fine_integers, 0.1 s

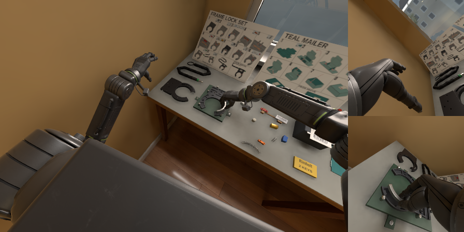R 593 -50 828, -1 2 -100, 36 93 2, 5, tips 13 27 105, 21 44 106, 6 46 105, -9 36 47, -18 35 42. L 521 312 997, 70 0 -71, -71 -1 -70, 81, tips 13 10 103, 18 -89 104, 3 -90 105, -11 -90 102, -24 -88 86. Base. Camera 117 29 1365, 49 22 -84, 40 -91 0
59269,-5023,82792,-5794,-30692,-303,471,1321,2746,10508,2076,4359,10592,578,4595,10481,-886,3615,4702,-1842,3533,4247,52053,31159,99732,-17701,17583,-7280,8060,1262,1044,10327,1773,-8907,10424,333,-8957,10524,-1054,-9007,10212,-2365,-8791,8572,0,0,0

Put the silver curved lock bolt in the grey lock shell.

59290,-5024,81950,-5856,-30676,-323,0,1744,4660,9806,1806,3603,10337,501,3979,10172,-904,3638,4696,-1813,3535,4244,52067,31180,99721,-17702,17579,-7287,8060,1262,1036,10329,1773,-8906,10425,333,-8956,10524,-1055,-9011,10210,-2366,-8790,8573,1,-8,0
